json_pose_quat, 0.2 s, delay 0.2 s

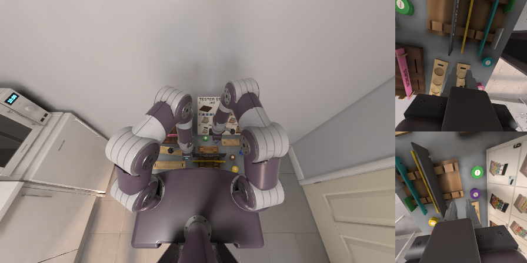R 402 -113 142, 1 1 -100, 100 0 1, 23. L 285 59 135, -1 1 -100, -100 -1 1, 22. Base. Head 0 60. Camera 9 0 923, 50 0 -87, 0 -100 0
{"right": {"position": [0.402, -0.113, 0.142], "rotation": [0.002, -0.709, -0.706, -0.007], "gripper": 0.023}, "left": {"position": [0.285, 0.059, 0.135], "rotation": [0.002, 0.710, -0.705, -0.008], "gripper": 0.022}, "base": [0.000, 0.000, 0.000], "head": [0.001, 1.047]}

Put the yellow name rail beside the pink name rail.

{"right": {"position": [0.373, -0.206, 0.156], "rotation": [0.000, -0.709, -0.706, -0.003]}, "left": {"position": [0.284, -0.004, 0.114], "rotation": [0.000, 0.708, -0.706, -0.009]}}
